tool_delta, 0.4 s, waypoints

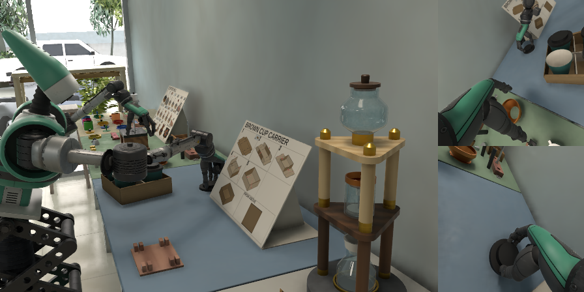R -55 533 1521, -1 100 0, 33 0 94, 50, tips 15 13 125, 24 78 126, 6 78 126, -9 40 61, -21 40 55. L -356 393 1788, -1 100 0, -97 -1 26, 96, tips 15 9 124, 24 -102 126, 7 -103 125, -10 -40 66, -22 -39 59. Base. Camera 557, -1 25 97, 100 4 0

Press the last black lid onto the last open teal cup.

R500500447500500500485t501512499i499494499m500494499r499500497l500500498 L500500500500500500499t500500500i500499500m500500500r500500500l501500499 B500500500
